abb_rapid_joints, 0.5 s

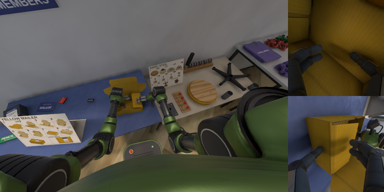R joints -4 -1 96 12 -84 -86, 496 -65 85, 13 79 -60, -12 61 78, 61, tips 0 -39 145, 12 39 146, -12 39 146. L joints -16 11 79 -10 -94 -54, 545 53 32, 21 -45 -87, -28 82 -50, 61, tips 0 40 138, 12 -38 139, -12 -38 139. Torso joints 695. Base. Camera 96 -15 903, 48 -10 -87, -20 -98 0
T_ROB_R: MoveAbsJ [-3.5,-0.6,95.7,11.7,-83.8,-86.1], vmax, fine, tool0;
T_ROB_R: g_MoveTo 61.0;
T_ROB_R: Set_thumb [0.0,-39.2,145.2];
T_ROB_R: Set_index [11.5,39.0,146.1];
T_ROB_R: Set_middle [-11.5,38.8,146.0];
T_ROB_L: MoveAbsJ [-15.8,11.4,78.9,-9.7,-94.1,-54.0], vmax, fine, tool0;
T_ROB_L: g_MoveTo 60.7;
T_ROB_L: Set_thumb [0.0,39.9,137.8];
T_ROB_L: Set_index [11.5,-37.7,138.8];
T_ROB_L: Set_middle [-11.5,-38.1,139.1];
Set_torso [694.7];
Set_base [0.0,0.0,0.0];

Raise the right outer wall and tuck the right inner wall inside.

T_ROB_R: MoveAbsJ [-2.5,-1.0,92.6,15.3,-80.5,-87.5], vmax, fine, tool0;
T_ROB_R: g_MoveTo 61.3;
T_ROB_R: Set_thumb [0.0,-39.3,145.7];
T_ROB_R: Set_index [11.5,39.1,146.0];
T_ROB_R: Set_middle [-11.5,38.9,145.9];
T_ROB_L: MoveAbsJ [-15.5,11.2,78.2,-9.3,-93.0,-54.1], vmax, fine, tool0;
T_ROB_L: g_MoveTo 71.1;
T_ROB_L: Set_thumb [0.0,50.5,138.9];
T_ROB_L: Set_index [11.5,-38.1,138.9];
T_ROB_L: Set_middle [-11.5,-38.4,139.4];
